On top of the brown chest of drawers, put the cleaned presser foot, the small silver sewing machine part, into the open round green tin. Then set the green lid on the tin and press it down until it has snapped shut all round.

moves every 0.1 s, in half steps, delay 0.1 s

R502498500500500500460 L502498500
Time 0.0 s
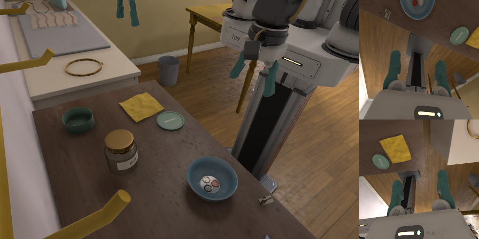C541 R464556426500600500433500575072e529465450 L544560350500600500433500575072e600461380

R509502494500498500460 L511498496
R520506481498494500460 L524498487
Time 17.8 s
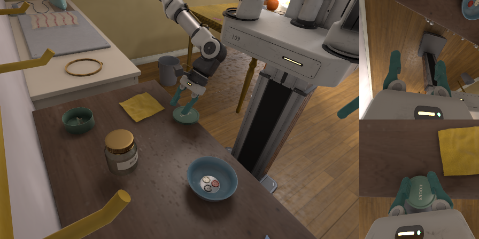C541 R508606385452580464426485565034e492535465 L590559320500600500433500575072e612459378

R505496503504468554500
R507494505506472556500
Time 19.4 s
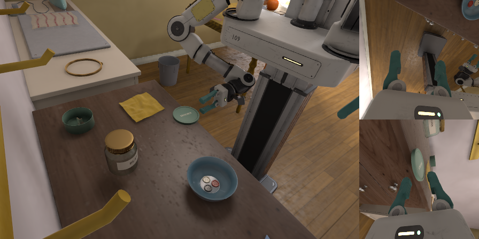C541 R529614400419521445483402488034e507569462 L590560320500600500433500575072e612459378

hold
R492502493e505502513
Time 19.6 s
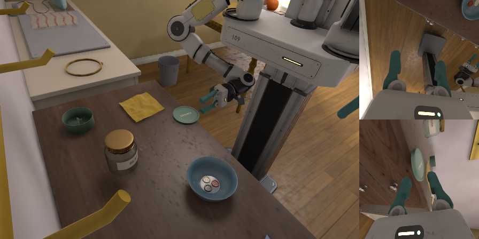C541 R529614400419521445483402488034e507569462 L590559320500600500433500575072e612459378

R481504488e507502525
R471506482e502500520
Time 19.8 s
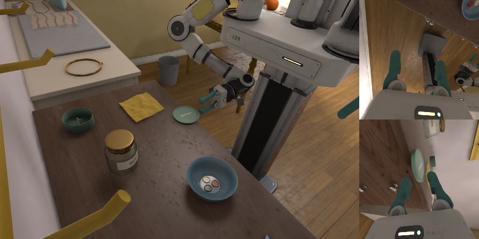C541 R527614399419521445483402488034e508569463 L590559320500600500433500575072e612459378

R467508479e498496509
R473506481500500500500
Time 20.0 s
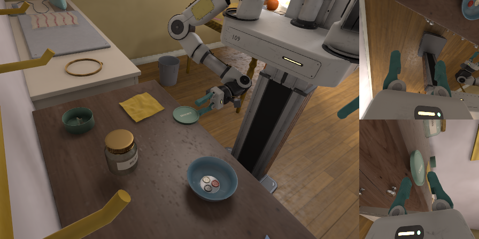C541 R524615397419521445483402488034e508569465 L590560320500600500433500575072e612459378

R483502489
R493500495
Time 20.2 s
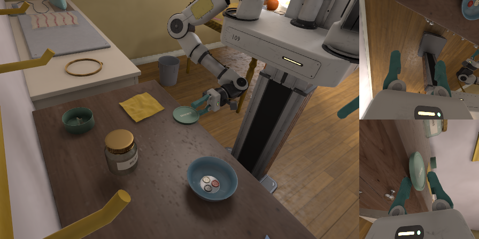C541 R521616395419521446483402488034e508569465 L590559320500600500433500575072e612459378

hold
hold
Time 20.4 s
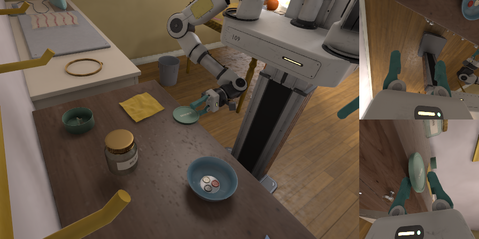C541 R521616394419521446483402488034e507569465 L590559320500600500433500575072e612459378

R502498502498500500466
hold
R502500502500500500500
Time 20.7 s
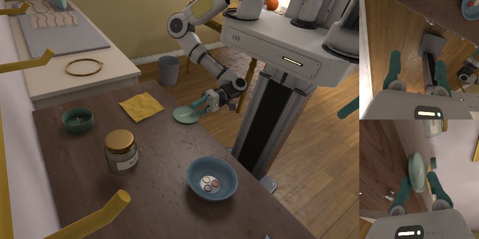C541 R521616394419521445483402489034e507569465 L590559320500600500433500575072e612459378

hold
R500498502
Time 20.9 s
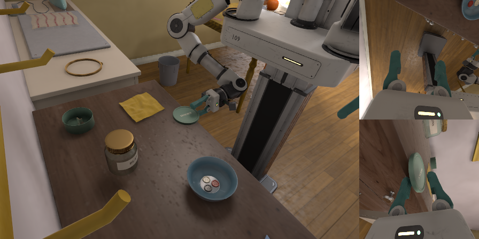C541 R521616394419521445483402489028e507569465 L590559320500600500433500575072e612459378

hold
hold
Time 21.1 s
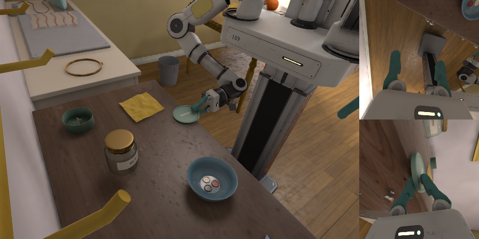C541 R521616394419520445483402489006e507569465 L590559320500600500433500575072e612459378

hold
R502496502
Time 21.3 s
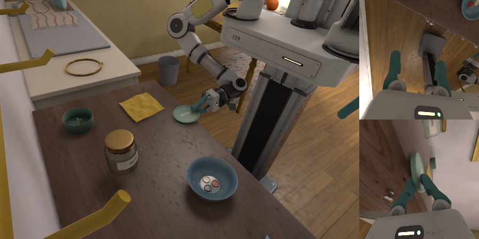C541 R521615394419520445484402489005e507569465 L590559320500600500433500575072e612459378

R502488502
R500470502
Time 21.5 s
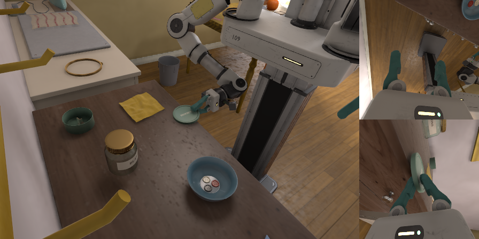C541 R521615394419519445484402489005e507568465 L590560320500600500433500575072e612459378

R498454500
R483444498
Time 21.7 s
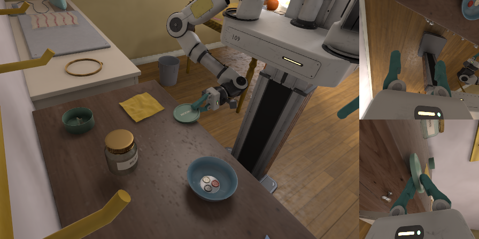C541 R521612394419520445484402489003e506567465 L590560320500600500433500575072e612459378

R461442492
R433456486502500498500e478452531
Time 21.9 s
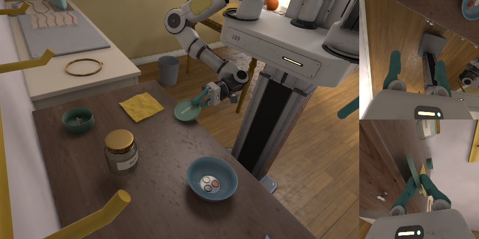C541 R519607394419521445483402488005e504564466 L590560320500600500433500575072e612459378

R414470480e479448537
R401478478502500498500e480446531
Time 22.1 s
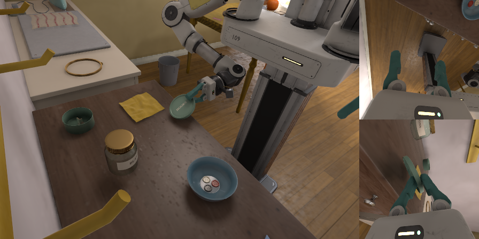C541 R513602392419522446482402488006e501559469 L590559320500600500433500575072e612459378

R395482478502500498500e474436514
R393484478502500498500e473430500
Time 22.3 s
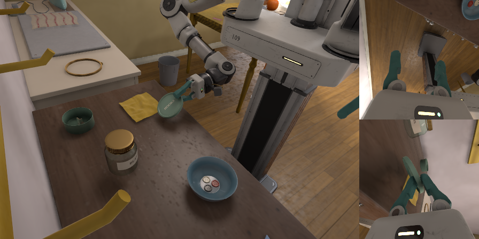C541 R502600389419523446481403487006e499553473 L590559320500600500433500575072e612459378

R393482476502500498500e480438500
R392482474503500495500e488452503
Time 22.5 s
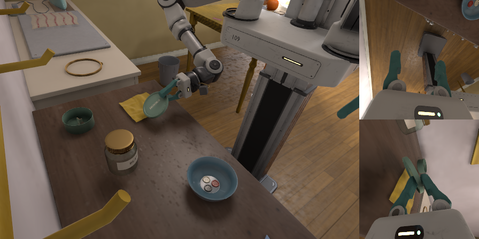C541 R491598387419524446480403487006e496546473 L590559320500600500433500575072e612459378

R393484476e493464504
R393484476502500498500e491464498
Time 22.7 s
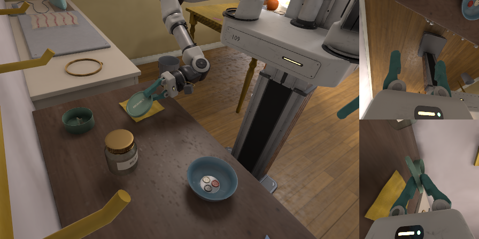C541 R479597384420526446479403486003e495541473 L590560320500600500433500575072e612459378

R391484477502500498500e488456480
R393482476503500495500e487452466
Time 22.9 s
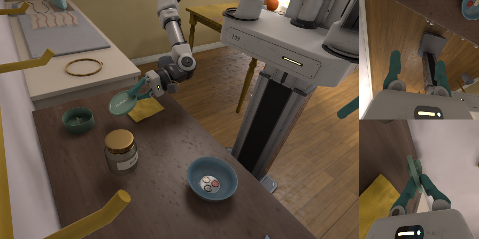C541 R468595381420527447478404485002e494538473 L590559320500600500433500575072e612459378

R393482476e489460470
R399482477502500498500e493480469
